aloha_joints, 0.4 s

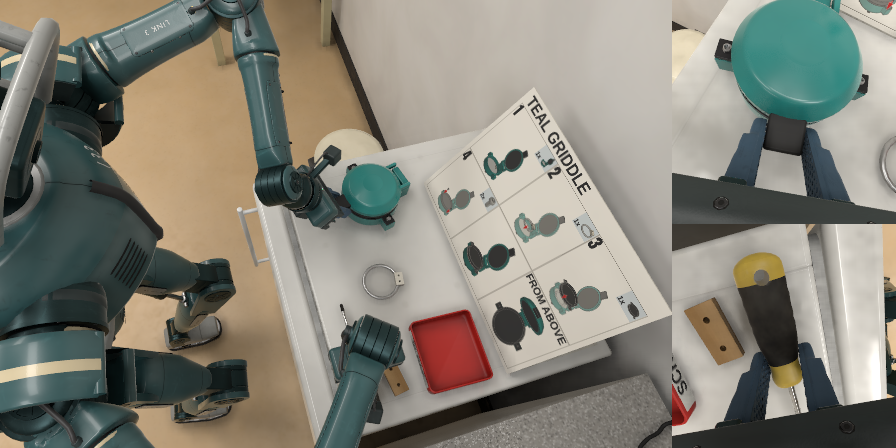R joints 90 54 -100 108 -93 81 -38, 436 -240 887, 0 0 -100, -100 -4 0, 27. L joints 105 17 -119 114 -120 77 -59, 471 69 911, 55 16 -82, 28 -96 1, 32. Torso joints 375. Base. Camera 328 -354 1743, 14 41 -90, 97 -23 4
[1.834, 0.301, -2.070, 1.985, -2.093, 1.346, -1.036, 0.29, 1.573, 0.941, -1.750, 1.886, -1.624, 1.406, -0.664, 0.24, 0.375, 0.000, 0.000, 0.000]

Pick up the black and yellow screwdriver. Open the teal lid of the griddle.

[1.889, 0.346, -2.012, 1.976, -1.977, 1.340, -1.137, 0.26, 1.699, 0.936, -1.656, 1.960, -1.584, 1.511, -0.802, 0.00, 0.375, 0.000, 0.000, 0.000]
